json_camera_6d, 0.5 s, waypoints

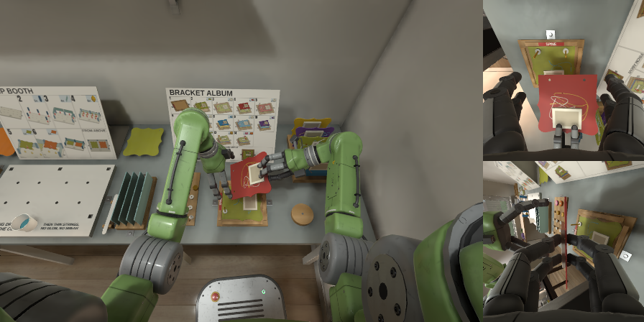R 71 34 723, -85 30 44, 53 37 76, 2, tips 18 -8 145, 18 10 146, -18 10 146, -18 -8 146. L -52 47 729, 26 52 81, 3 -85 53, 126, tips 18 73 146, 18 -73 146, -18 -73 146, -18 73 146. Base. Head -5 57. Camera 795, 0 -54 -84
{"right": {"position": [0.071, 0.034, 0.723], "rotation": [-0.064, -0.881, 0.469, 0.528, 0.369, 0.765], "gripper": 0.002, "thumb": [0.018, -0.008, 0.145], "index": [0.018, 0.010, 0.146], "middle": [-0.018, 0.010, 0.146], "ring": [-0.018, -0.008, 0.146]}, "left": {"position": [-0.052, 0.047, 0.729], "rotation": [-0.966, 0.112, 0.233, 0.030, -0.847, 0.531], "gripper": 0.126, "thumb": [0.018, 0.073, 0.146], "index": [0.018, -0.073, 0.146], "middle": [-0.018, -0.073, 0.146], "ring": [-0.018, 0.073, 0.146]}, "base": [0.000, 0.000, 0.000], "head": [-0.088, 0.994]}

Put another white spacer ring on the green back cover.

{"right": {"position": [0.047, 0.059, 0.743], "rotation": [-0.002, -0.838, 0.546, 0.427, 0.492, 0.758], "gripper": 0.000, "thumb": [0.018, 0.011, 0.135], "index": [0.018, -0.019, 0.129], "middle": [-0.018, -0.022, 0.127], "ring": [-0.018, 0.022, 0.128]}, "left": {"position": [-0.022, 0.050, 0.728], "rotation": [-0.907, 0.232, 0.351, -0.002, -0.836, 0.548], "gripper": 0.126, "thumb": [0.018, 0.084, 0.141], "index": [0.018, -0.084, 0.140], "middle": [-0.018, -0.084, 0.141], "ring": [-0.018, 0.084, 0.141]}, "base": [0.000, 0.000, 0.000], "head": [-0.088, 0.994]}
